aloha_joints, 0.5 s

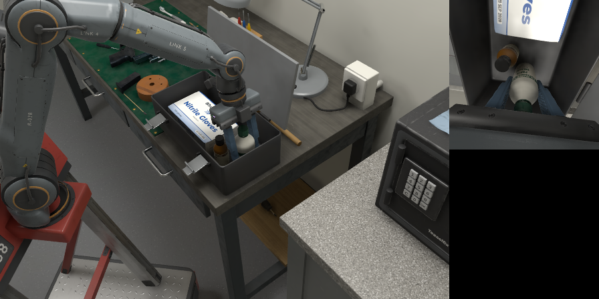R joints -31 18 110 -15 51 86, 546 230 68, 14 -15 -98, 71 70 -1, 56. Torso joints 578. Camera 708 -586 948, -18 67 -72, 98 17 -9
[-0.541, 0.312, 1.922, -0.261, 0.882, 1.496, 0.44, 0.578]

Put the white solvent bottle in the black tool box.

[-0.542, 0.321, 1.922, -0.262, 0.877, 1.498, 0.58, 0.578]
